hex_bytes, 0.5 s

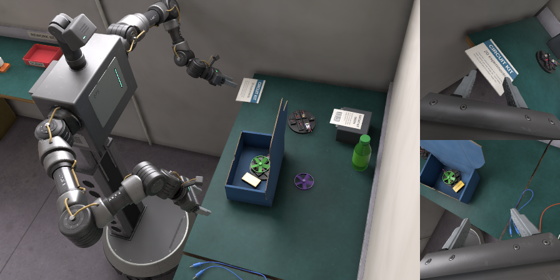R -201 1350 813, 46 87 18, 34 1 -94, 84. L -95 1599 1632, 77 63 7, 32 -28 -91, 56. Base. Camera 1664, -10 78 62, 99 13 0

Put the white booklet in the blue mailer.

8008008008008008003C57667668405D980D4387CC800800800
